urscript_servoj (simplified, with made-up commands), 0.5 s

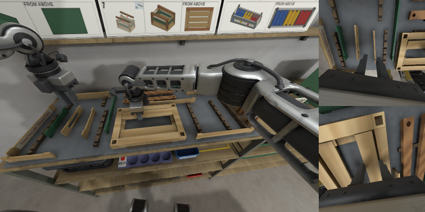R joints 89 -9 -99 70 -97 78 -22, 448 126 49, 16 3 -99, 97 20 16, 39. L joints 128 73 -124 109 -79 89 30, 393 362 153, 1 0 -100, -6 -100 0, 26. Torso joints 410. Base. Camera 122 7 426, 71 6 -70, 8 -100 0
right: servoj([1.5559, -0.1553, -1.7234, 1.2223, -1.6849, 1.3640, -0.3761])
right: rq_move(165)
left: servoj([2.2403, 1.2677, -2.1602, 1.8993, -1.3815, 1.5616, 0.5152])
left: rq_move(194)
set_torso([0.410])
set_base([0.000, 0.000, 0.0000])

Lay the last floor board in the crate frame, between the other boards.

right: servoj([1.5885, -0.1548, -1.6973, 1.2248, -1.6596, 1.3996, -0.3514])
right: rq_move(130)
left: servoj([2.1849, 1.1910, -2.1588, 1.8010, -1.3529, 1.5994, 0.2959])
set_base([0.000, 0.000, -0.0003])
